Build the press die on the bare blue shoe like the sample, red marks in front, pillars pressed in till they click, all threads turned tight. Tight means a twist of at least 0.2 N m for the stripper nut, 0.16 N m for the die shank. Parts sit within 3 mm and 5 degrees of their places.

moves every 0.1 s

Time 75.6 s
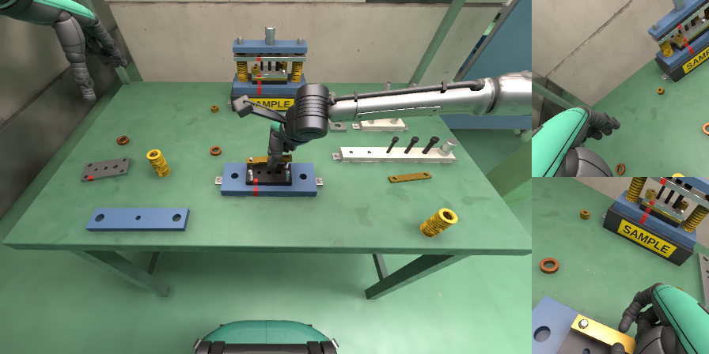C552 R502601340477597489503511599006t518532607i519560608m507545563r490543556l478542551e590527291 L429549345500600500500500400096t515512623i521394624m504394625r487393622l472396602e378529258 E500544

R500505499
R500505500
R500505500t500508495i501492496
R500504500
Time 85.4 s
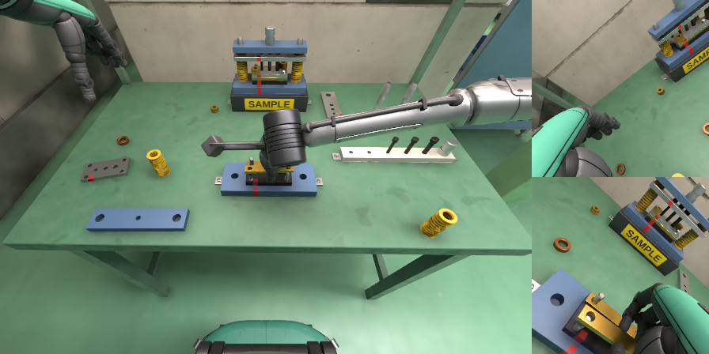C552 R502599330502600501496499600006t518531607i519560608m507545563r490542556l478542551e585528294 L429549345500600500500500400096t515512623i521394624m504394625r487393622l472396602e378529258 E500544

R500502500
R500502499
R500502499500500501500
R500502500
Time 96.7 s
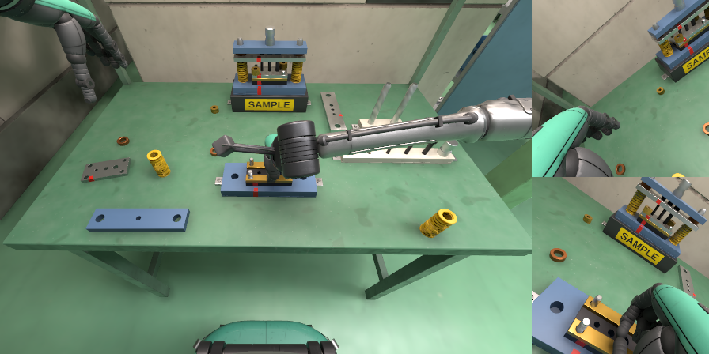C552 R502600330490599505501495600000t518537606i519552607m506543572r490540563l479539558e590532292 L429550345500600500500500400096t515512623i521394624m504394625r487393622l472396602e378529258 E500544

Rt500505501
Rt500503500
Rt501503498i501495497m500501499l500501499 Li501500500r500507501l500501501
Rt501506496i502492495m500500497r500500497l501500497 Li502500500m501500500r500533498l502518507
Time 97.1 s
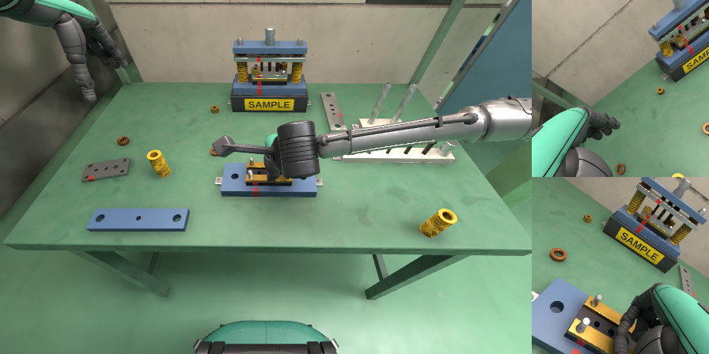C552 R502600330490599505501495600000t518540607i519552608m506543574r490540566l479539560e590532292 L429549345500600500500500400096t515512623i521394624m504394625r487395622l472396602e378529258 E500544

Rt501508495i502490494l501500497 Lm502500500r502561474l505549500
Rt501508495m500500497r500500497l501500497 Li502500500r502554453l507562474
Ri499492495m501500497r500500497l501500497 Lr504529453l505542454
Ri501493495m501500497 Ll504515462
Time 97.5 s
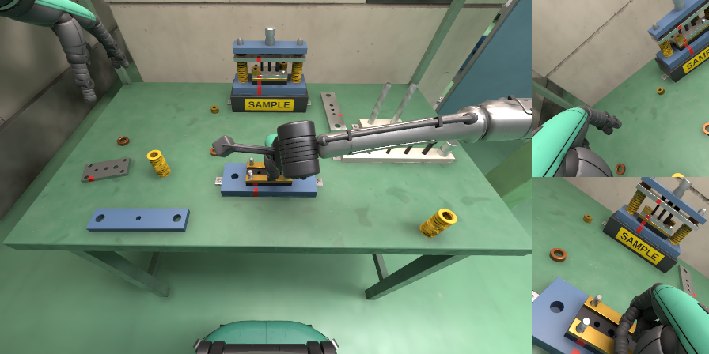C552 R502600330490599505501495600000t517540606i520550608m506543570r490540562l479539556e590532292 L429549345500600500500500400096t515512623i524395624m506394625r490458586l477457591e378529258 E500544

Rm500500497r500500497l500500498 Ll501501483
Rt501507495i500494495m500500497r500501497l500500498 Ll500499494
R500499500t501506495i501496496r500501498 L498503500t500495501i500508501m500505500r500500496l500499496
Rt500498499i499504499m500500502r500500502l501500501 L492510500500499500500t500490501i500514501m500511500
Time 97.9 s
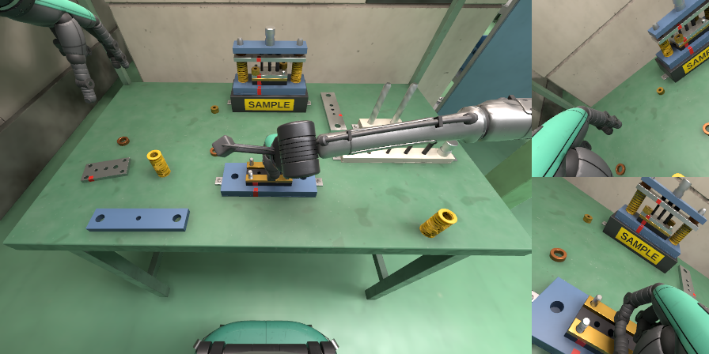C552 R502600330490599505501495600000t517541605i522550606m507543566r490540559l479539553e590532292 L429550345500600500500500400096t515511623i524397625m506395625r490460569l479461561e378529258 E500544

R500498500t500489501i496514501m500500506r500500504l500500504 L484520499500497500500t500489501i500513500m500512500
R500498500t500485502i497517502m500500506 L477530499500496500500t500492500i500504500m500511500
R500498500t500488502m500501505r500500502 L471539499500495500500t500495500i500502500m500505500
R500498500t500495500i499505500r500500502l500500502 L467544499500494500500t500496500i500503500m500501500
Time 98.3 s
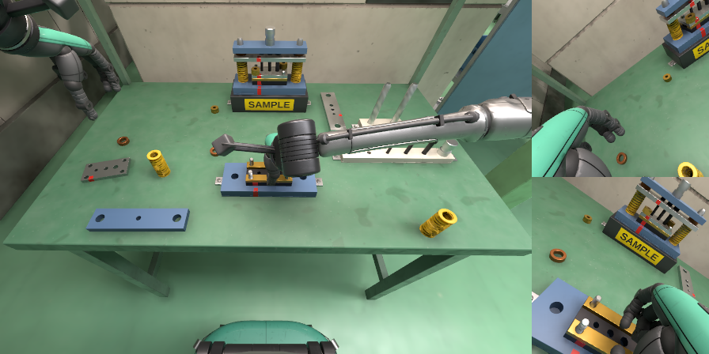C552 R502599330490599505501495600010t517529606i518565608m507543572r490540562l479539557e590532292 L421560345500600500505500400077t515500624i524408625m506408625r490460567l479461560e375532251 E500544

Rr500500502 L465546499500494500500t500486501i499509501m500505500r500499498l500500498
R500498500i500499500r500500502l500500502 L465546499500494500500t500495500i500501500m500502500r500499499l500500499
R500495500t500501500r500500502 L465546499500494500500t500501500i500498500
R500488500 L465547499500494500500r500500501l500500501
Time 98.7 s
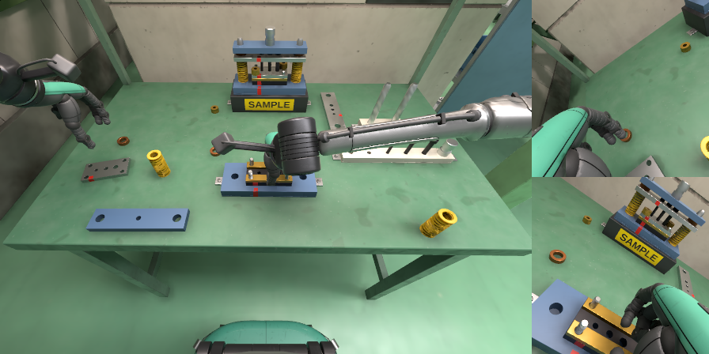C552 R502598330490599505501495600014t517527606i518567608m506544574r490540565l478539559e590532292 L405582345500600499514499401066t515492625i524412626m506411625r490460566l478461559e373534243 E500544

R500477500 L470546499501494500500
R500466499t500501500i499499500 L477543498501495501500
R507460501e510481493 L486536498500496501500
R523459505499500499500i500499500e520479485 L494525500
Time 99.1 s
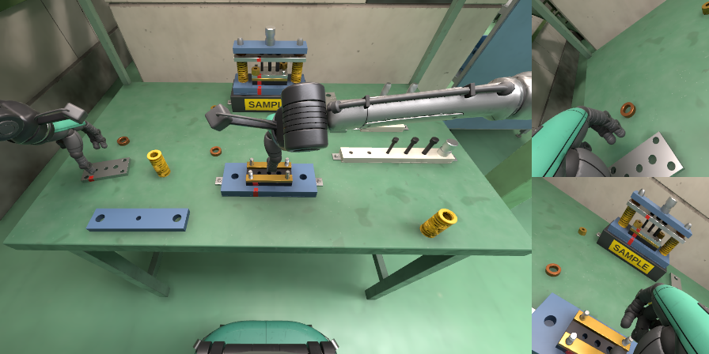C552 R503585330490599505501495600012t517528606i517566608m507544574r490540566l478539559e593526290 L394601345500600500522500402070t515496625i524411626m506411625r490460566l478461560e373536241 E500544

R538462508499500498500e530483477 L500515500
R548468510499500498500e535490471 L501505500
R554474511499500498500e535494467
R555475512499500497500 L500499500
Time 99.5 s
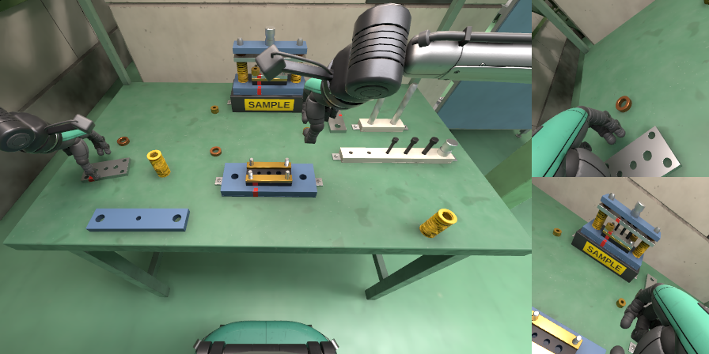C552 R522571334492600504501496600012t517528606i518565608m507544574r490540566l478539559e607521278 L394605345500600500522500402070t515496625i524411626m506411625r490460566l478461560e373537242 E500544

R554476512498500497500
R554475512498500497500
R555475512
R555476512499500498500
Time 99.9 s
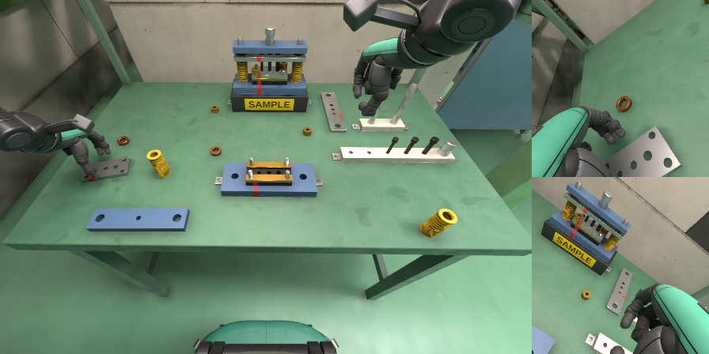C552 R545560340496600502501498600012t517528606i518565608m507544574r490540566l478539559e618522264 L394605345500600500522500402070t515496625i524411626m506411625r490460566l478461560e373537242 E500544

R553477511499500497500e511500477
R549478511499500497500e508497482
R541481509499500498500
R529487506499500498500
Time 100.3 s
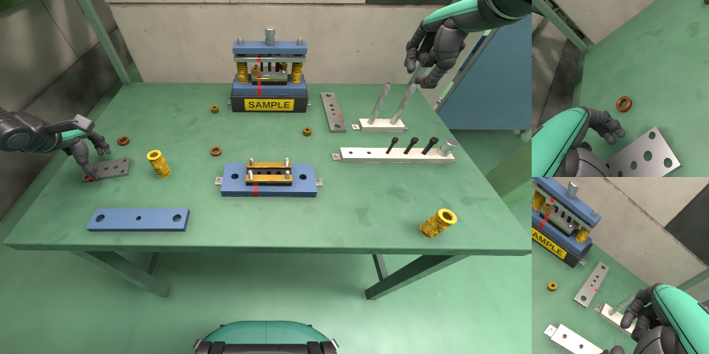C552 R566551344499600501500499600012t517528606i518565608m507544574r490540566l478539559e622522256 L394605345500600500522500402070t515496625i524411626m506411625r490460566l478461560e373537242 E500544

R518493504
R507496502
hold
hold
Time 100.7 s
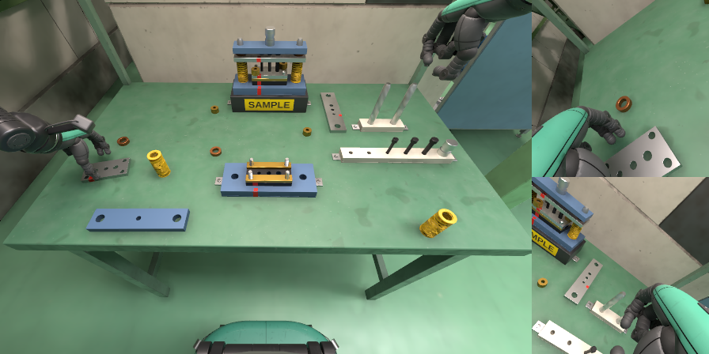C552 R571549345500600500501500600012t517528606i518565608m507544574r490540566l478539559e622522255 L394605345500600500522500402070t515496625i524411626m506411625r490460566l478461560e373537242 E500544

hold
R500500500
hold
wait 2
L499501502
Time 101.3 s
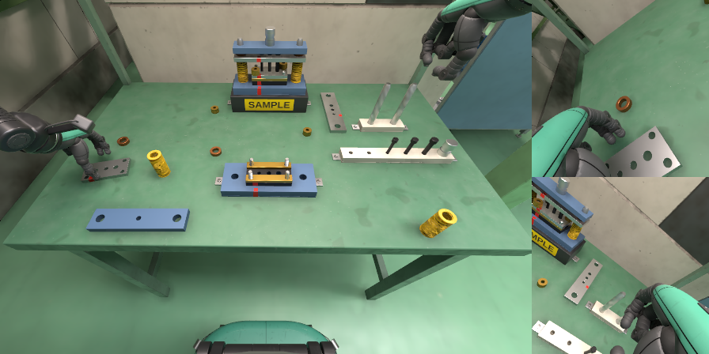C552 R570549346500600500501500600012t517528606i518565608m507544574r490540566l478539559e622522255 L394605345500600500522500402070t515496625i524411626m506411625r490460566l478461560e373537242 E500544

L499504503
L500513502
L500520501
L500515500
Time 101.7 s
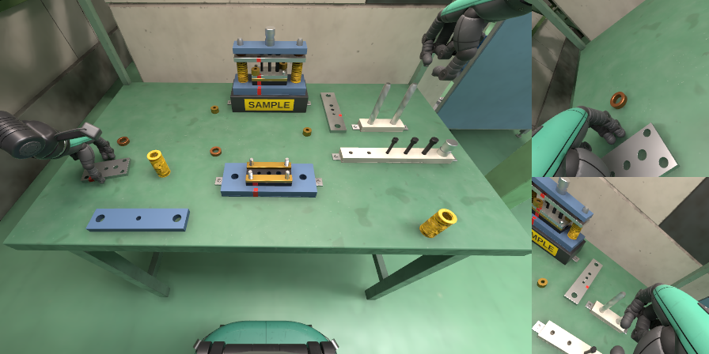C552 R570549346500600500501500600012t517528606i518565608m507544574r490540566l478539559e622522255 L394611346500600499522500402070t515496625i524411626m506411625r490460566l478461560e373539244 E500544

hold
L500501499m501499500
hold
Lt500498500i500502500m500503501
L500501500500500499500t500496500i500504500m500505501
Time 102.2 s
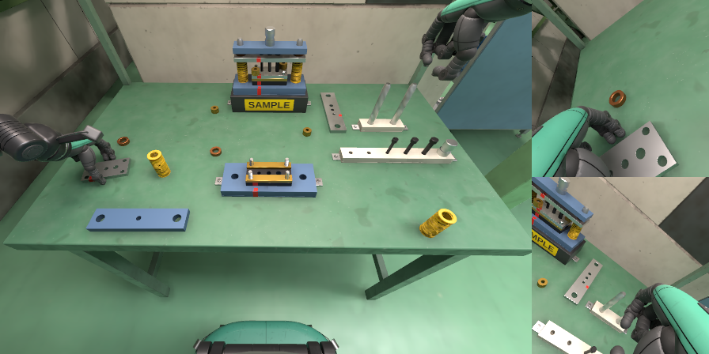C552 R570549346500600500501500600012t517528606i518565608m507544574r490540566l478539559e622522255 L393611346500600500522500402070t515496625i524411626m506411625r490460566l478461560e373539244 E500544

Li500504500m500505500
Lt500496500i500504500m500505500
Lt500496500i500504500m500505500
Li500504500m500505500
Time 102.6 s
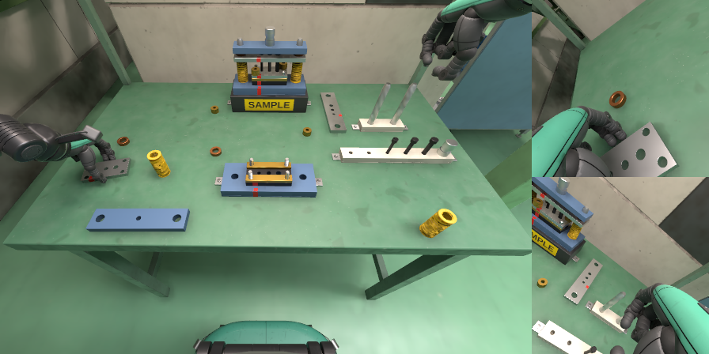C552 R570549346500600500501500600012t517528606i518565608m507544574r490540566l478539559e622522255 L393611346500600501522501402060t515491625i524416626m506415625r490460566l478461560e373539244 E500544

Lt500496500i500504500m500505500
Lt500501500i500505500m500505500
Lm500505500
Lt500499500i500500499m501500500
Lt500487499i499505499m500505499r500500498l501500499
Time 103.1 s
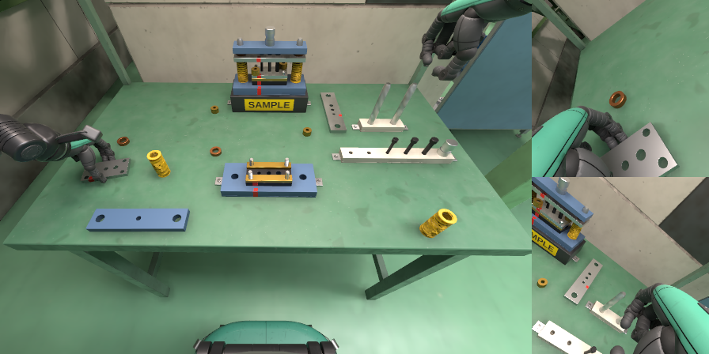C552 R570549346500600500501500600012t517528606i518565608m507544574r490540566l478539559e622522255 L393611346500600501522501402056t515491625i524419625m506420625r490460566l478461560e373539244 E500544

Lt501474496i499511499m500510498r500500497l501500497
L501499499t502467493i499516498m499515496
L500494500r500500497l501500497
L500485500t502468493i499519497m499518496r500500497
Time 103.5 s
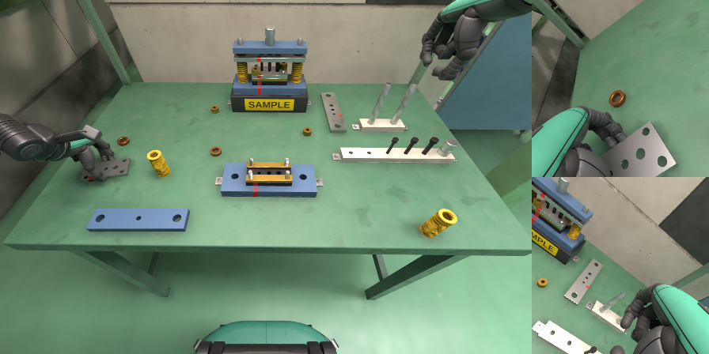C552 R570549345500600500501500600012t517528606i518565608m507544574r490540566l478539559e622522255 L394610346500600500522500403052t515487624i524420625m506420625r490460563l479461556e373539244 E500544

L500468501r500500497l501500498
L504455500500501500500i498518497r500500497l500500498
L521453498500503500500
L539461496500504500500t503467492r500499497l500500498
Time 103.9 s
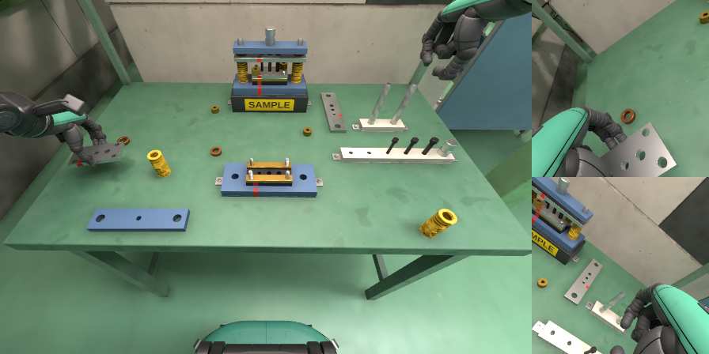C552 R570549346500600500501500600012t517528606i518565608m507544574r490540566l478539559e622522255 L399593345501600500520500402052t515488625i523421625m506421625r490460559l479461554e373536242 E500544

R500500500 L553475495500504500500
L558486495500504501500e505502520
L561493494500504500500i499517497r500499498l500499499e508502526
L561494493500503500500e509503528
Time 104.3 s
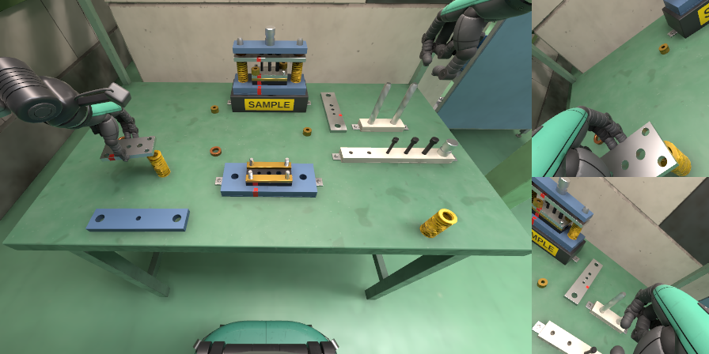C552 R570549346500600500501500600012t517528606i518565608m507544574r490540566l478539559e622522255 L424588343500600500514500401052t516488624i523421625m506421625r490459557l479460552e375537249 E500544

L561495493500503500500e512505532
L561496493500504500500t501467492r499499499l500499499
L561496494500504500500
L561495494499504499500
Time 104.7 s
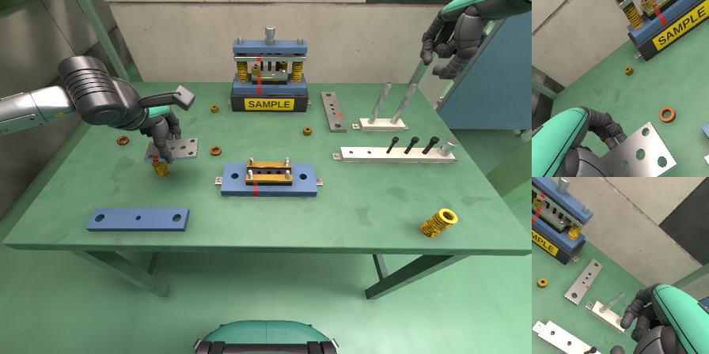C552 R570549345500600500501500600012t517528606i518565608m507544574r490540566l478539559e622522255 L450587340500600500509500400052t515488624i523421625m506421625r490458556l478459551e381539263 E500544

L561495494499504499500
L560495493500504500500
L560495493501503500500
L561496493500503500500
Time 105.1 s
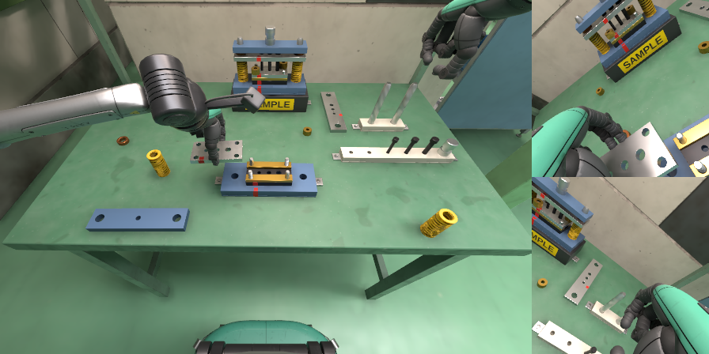C552 R570549345500600500501500600012t517528606i518565608m507544574r490540566l478539559e622522255 L473586338500600500505500400052t515488624i523421625m506421625r490458556l478459551e395542280 E500544

L561497494500504500500
L558499494501504500500
L547506494501503500500
L533513496500502500500
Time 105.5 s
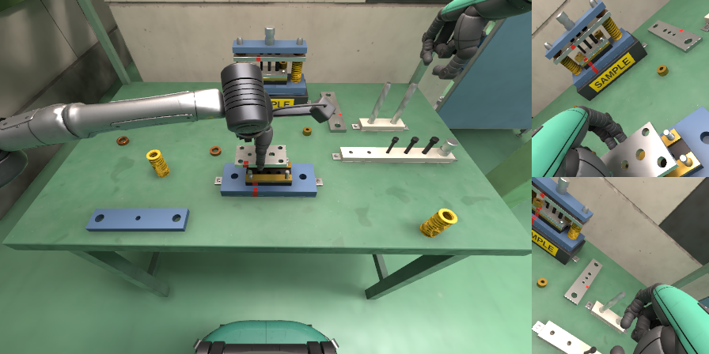C552 R570549345500600500501500600012t517528606i518565608m507544574r490540566l478539559e622522255 L499587335500600500499500400052t515488624i523421625m506421625r490458556l478459551e413544293 E500544

L516514498
L504511499500501499500
L499505499
hold
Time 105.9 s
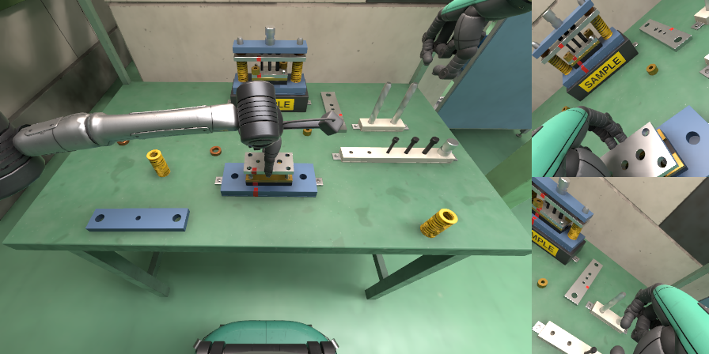C552 R570549345500600500501500600012t517528606i518565608m507544574r490540566l478539559e622522255 L502592335500600500498500400052t515488624i523421625m506421625r490458556l478459551e416546294 E500544

hold
hold
hold
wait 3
L500498500
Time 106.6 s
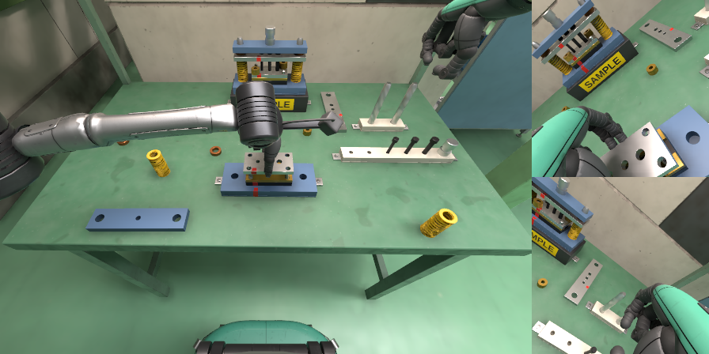C552 R570549345500600500501500600012t517528606i518565608m507544574r490540566l478539559e622522255 L501592335501600500498500400052t515488624i523421625m506421625r490458556l478459551e416546294 E500544

L500499502500499501500
L501501503
L501502504
L500503503501500500500
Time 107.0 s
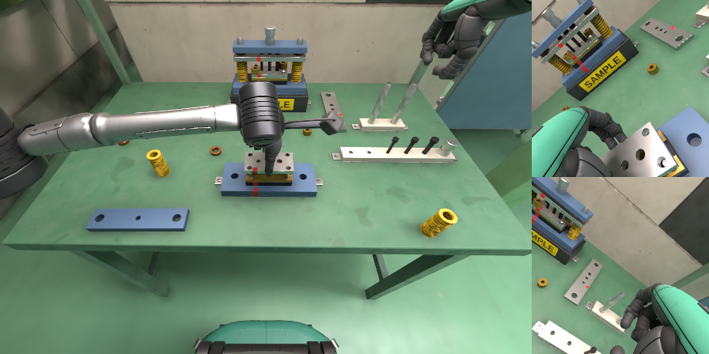C552 R570549345500600500501500600012t517528606i518565608m507544574r490540566l478539559e622522255 L502593336500600500499500400052t515488624i523421625m506421625r490458556l478459551e417546294 E500544

L500503501
L500503499
L500503499
L500504500
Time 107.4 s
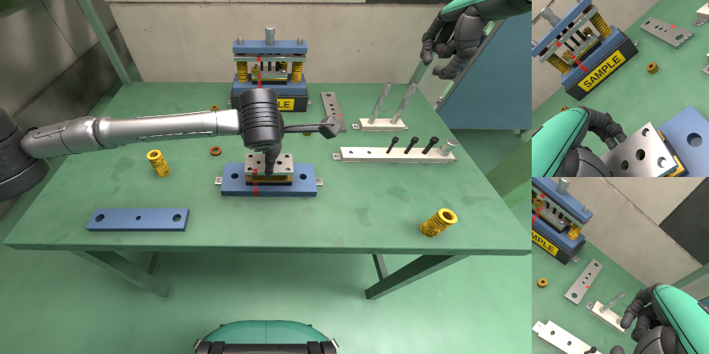C552 R570549345500600500501500600012t517528606i518565608m507544574r490540566l478539559e622522255 L502595337500600501499501400052t515488624i523421625m506421625r490458556l478459551e417547294 E500544

R500500500 L500504500
L499505499
L499505499
L499506500
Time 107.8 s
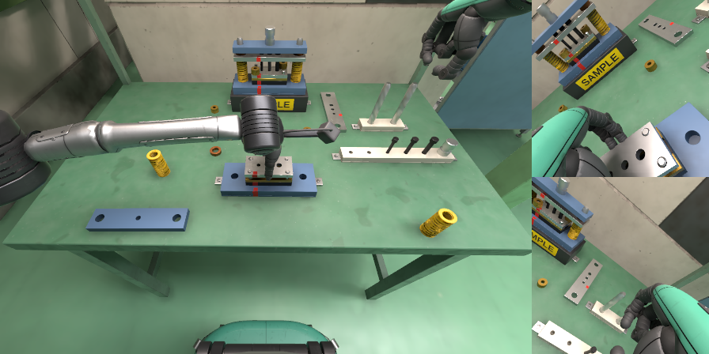C552 R570549346500600500501500600012t517528606i518565608m507544574r490540566l478539559e622522255 L502597337500600501499501400052t515488624i523421625m506421625r490458556l478459551e417548294 E500544

L500504500
L500503499
L500503499
L500502500
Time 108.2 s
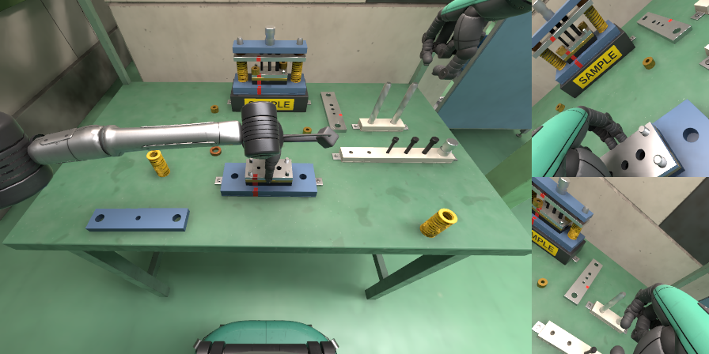C552 R570549346500600500501500600012t517528606i518565608m507544574r490540566l478539559e622522255 L502599336500600501499501400052t515488624i523421625m506421625r490458556l478459551e417549294 E500544

L500501500
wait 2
Rt500499501i500501502m500500501
Rt501493509i499509511m499500512
Rt501479517i501524517m498511533
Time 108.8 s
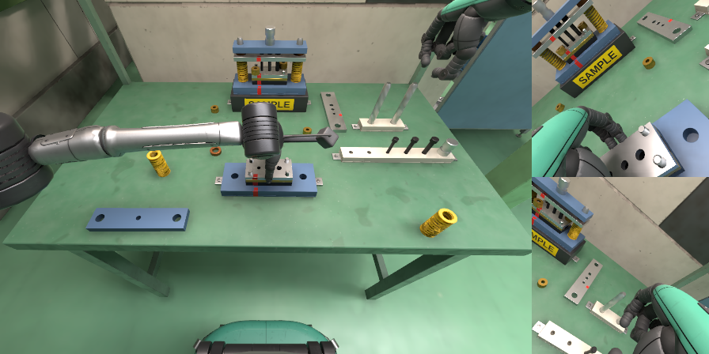C552 R570549346500600500501500600019t518524612i517572616m506543582r490540566l478539559e622522255 L502599337500600501499501400052t514488624i523421625m506421625r490458556l478459551e417549294 E500544

Rt500468515i504532513m499541546
Rt498469507i506528504m501555536
Ri505515500m502545516
Rt498491499i503506499m501527503
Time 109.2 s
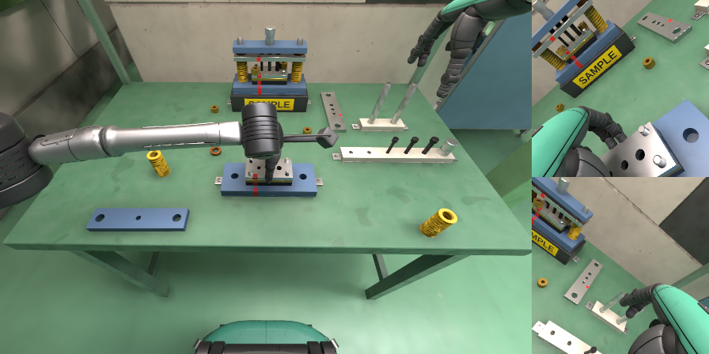C552 R570549346500600500501500600093t516491624i522604625m506595626r490540566l478539559e622522255 L502599337500600501499501400052t514488624i523421625m506421625r490458556l478459551e417549294 E500544

Rm500512500
hold
hold
R491504504500498500500t500505501i500494501m500495500 L499502500t501483498i500508499m500509498
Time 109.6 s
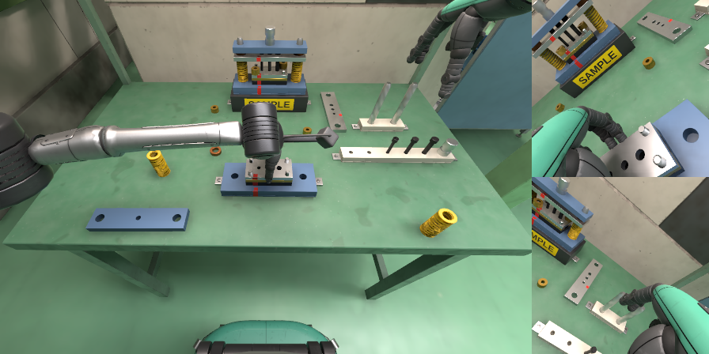C552 R570549346500600500500500600096t515488623i524605624m506606626r490540566l478539559e622522255 L502599337500600501499501400052t514488624i523421625m506421625r490458556l478459551e417549294 E500544

R481510510500494500500t500511501i500489501m500489500 L499501499t499500500i500501500m500501500
R469518516500490500500t500515501i500488501m500489500 Lt500501500i500499500m500499500
R459523521500487500500t500513500i500489500m500489500 L500500500t500501500i500499500m500499500
R452527524500486500500t500512500i500489500m500489500e480498533 L500499500t500501500i500498500m500498500
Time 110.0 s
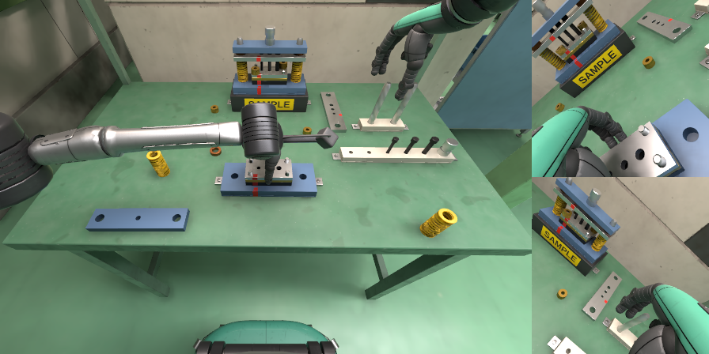C552 R555558353500600500485500599071t516505624i523590626m506592626r490540566l478539559e618522264 L502600336500600501499501400057t514490624i524419625m506419625r490458556l478459551e417549294 E500544

R450528525500485500500t499513500i500490500m500488500e476498534 L500497500t500502500i500498500m500498500
R449528525501484500500t500514500i500489500m500488500 L500493500t500508500i500492500m500492500r500500503l500500502
R449529525501484500500t500510500i500489500m500488500 L500488500t501507500r500501504l500501503
R452529524500485500500t500501500i500499500m500498500 L500481499t501504500r500502507l501502506
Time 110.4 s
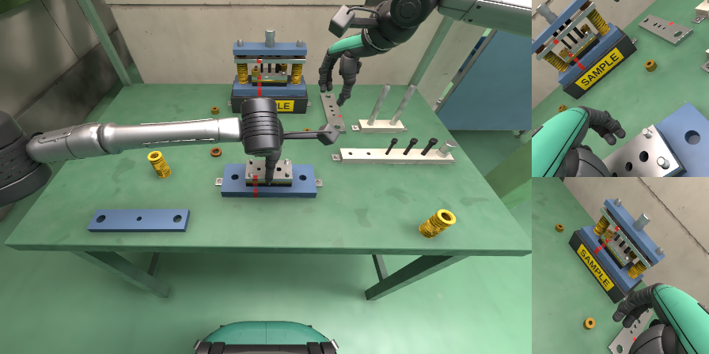C552 R534571364501600499462501593043t515519624i523576626m506577626r490540566l478539559e606523280 L502597337500600501499501400071t515497624i524411625m506411625r490459559l478459553e417548294 E500544

R456525522501487501500t500506499i500497499m500496499r500500498l501500499 L497473500t501500500
R467518517501490501500t500502500i500497500m500497500r500500501l501500500 L483465502t500499500r500500504l500500503
R478511511501493500500t500503499i500495499m500496499r499500500e482503513 L467461504t500499500r500500502l500500502
R489504505t500499500i500499500m500499500r500500501 L453463505500499500500r500500502
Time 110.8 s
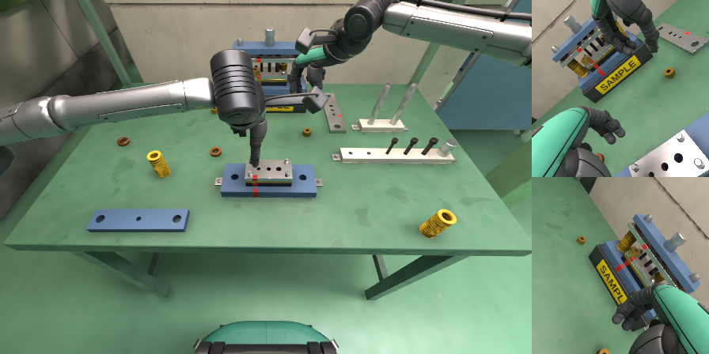C552 R521578370500600499450501587037t515522624i523573625m506574625r490540566l479539559e594527289 L492582338500600501499501400071t515496624i524411625m506411625r490460564l478461558e411542292 E500544

R496501501i500499500m500499500 L446468506r500500502
L443470506499500500500l501500501
L443472506
L443472507
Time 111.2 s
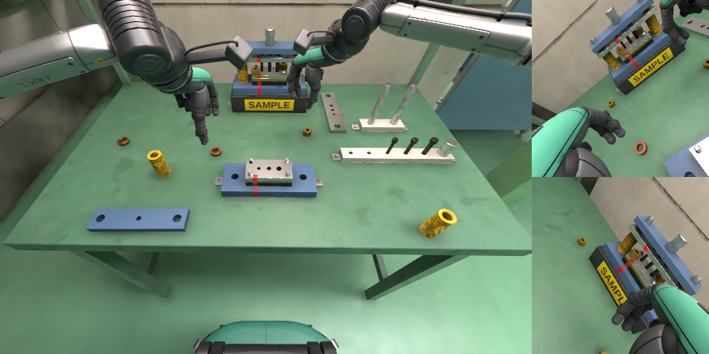C552 R521578370500600500450500587037t515521624i523573625m506573625r490540566l479539559e594526289 L468569341500600501500501400071t515496624i524411625m506411625r490460566l479461559e393536280 E500544

L442472507
Ri500501500 L442472507
L443472507499499500500
L446473507
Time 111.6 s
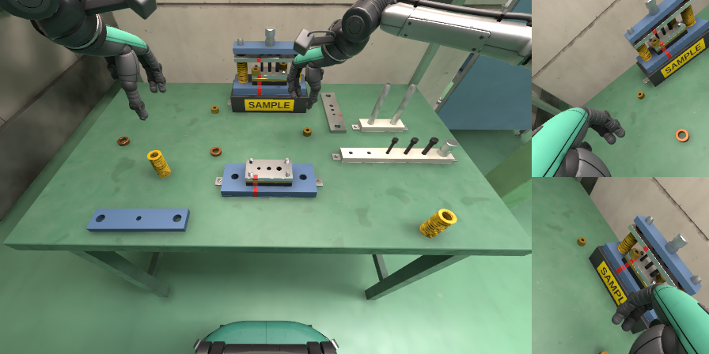C552 R521578370500600500450500587038t515521624i523573625m506573625r490540566l479539559e594527289 L443557343500600500500500400071t515496624i524411625m506411625r490460566l479461559e382532266 E500544

L451475506
L462481504
L475488503
L488494502
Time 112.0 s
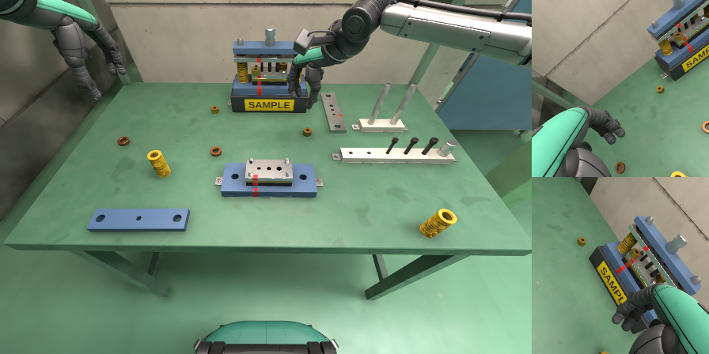C552 R521578370500600500450500587038t515521624i523574625m506573625r490540566l479539559e594527289 L428550345500600500500500400071t515496624i524411625m506411625r490460566l479461559e378531258 E500544

hold
hold
hold
L500500499
hold
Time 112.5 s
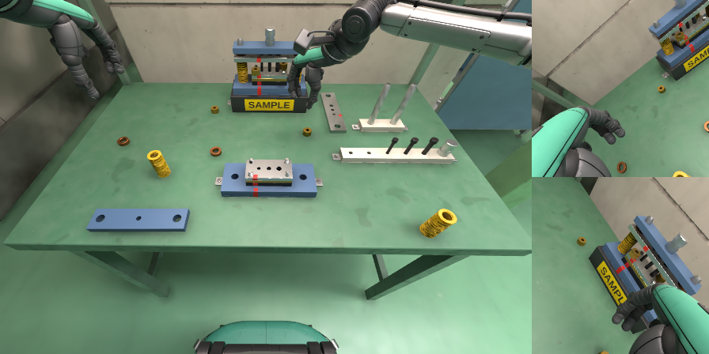C552 R521578370500600500450500587038t515521624i523574625m506573625r490540566l479539559e594526289 L428550345500600500500500400071t515496624i524411625m506411625r490460566l479461559e378531258 E500544

hold
R500499499
hold
R500499500
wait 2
B504501505
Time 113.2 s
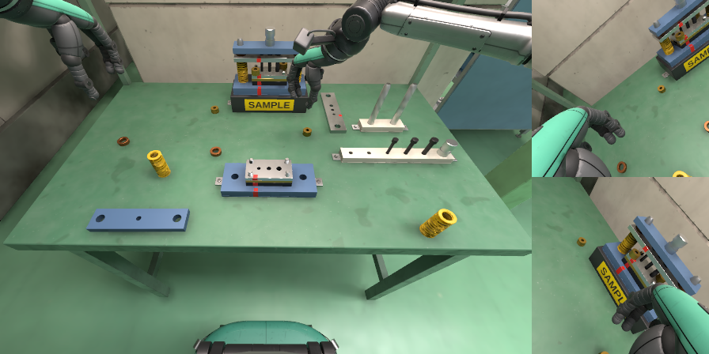C552 R521577370500600500450500587038t515521624i523574625m506573625r490540566l479539559e594526289 L428550345500600500500500400071t515496624i524411625m506411625r490460566l479461559e378531258 E500544

B512504515
B520507525
B526509533
B531510539
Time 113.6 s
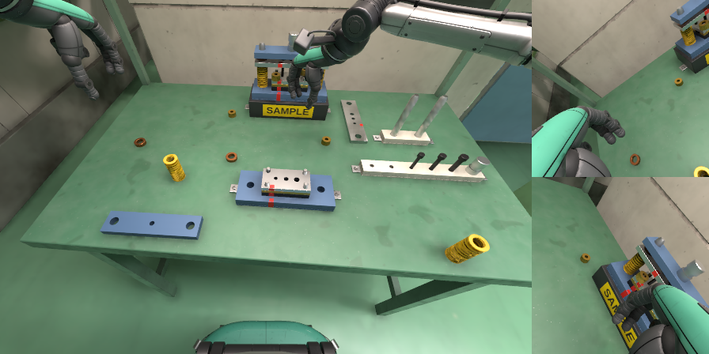C552 R521578370500600500450500587038t515521624i523574625m506573625r490540566l479539559e596526286 L428550345499600500500500400071t515496624i524411625m506411625r490460566l479461559e379531258 E500544

B534511543
B533512543
B530511539
B526509533
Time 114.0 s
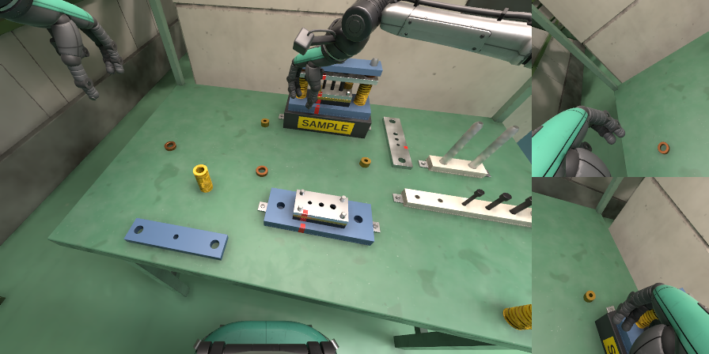C552 R521578370500600500450500587038t515521624i523574625m506573625r490540566l479539559e594526289 L428550345500600500500500400071t515496624i524411625m506411625r490460566l479461559e378530258 E500544

B520506526
B512504516
hold
hold
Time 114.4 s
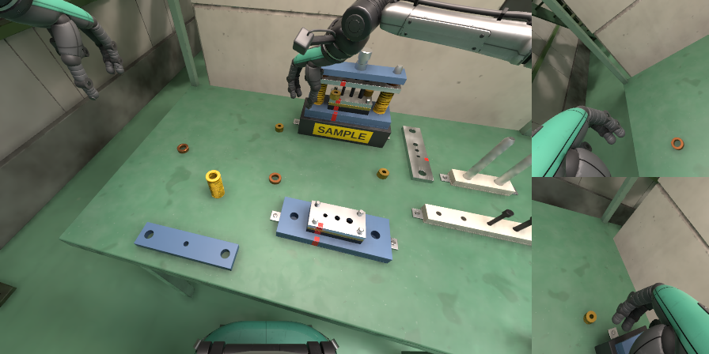C552 R521578370501600500450501587038t515521624i523574625m506573625r490540566l479539559e594526288 L428550345500600499500499400071t515496624i524411625m506411625r490460566l479461559e378530257 E500544

hold
hold
hold
hold
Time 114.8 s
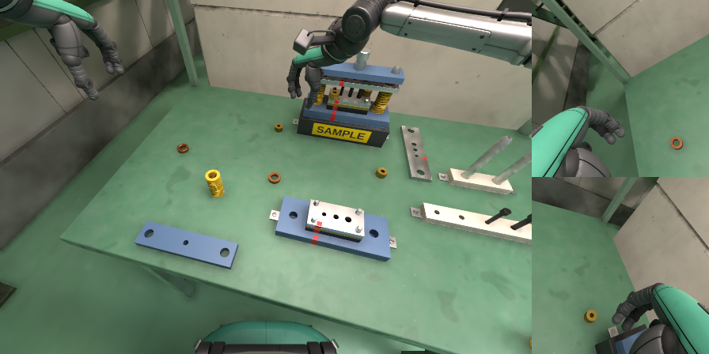C552 R521578370500600500450500587038t515521624i523574625m506573625r490540566l479539559e594526289 L428550345500600500500500400071t515496624i524411625m506411625r490460566l479461559e378531258 E500544

hold
hold
R497506504
R492514511
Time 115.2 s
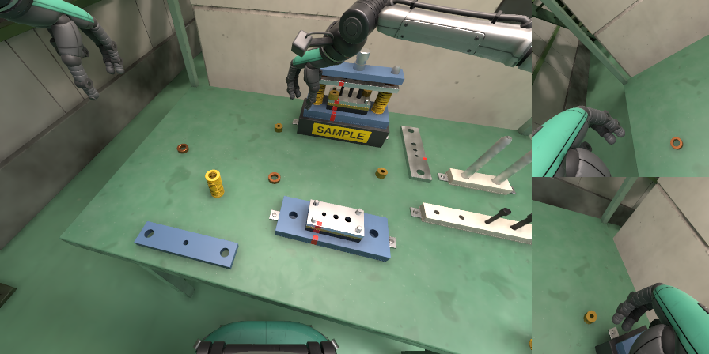C552 R520579372500600500450500587038t515521624i523574625m506573625r490540566l479539559e593527290 L428550345500600500500500400071t515496624i524411625m506411625r490460566l479461559e378531258 E500544

R487525518
R483533523
R481539526500499500500
R481540526
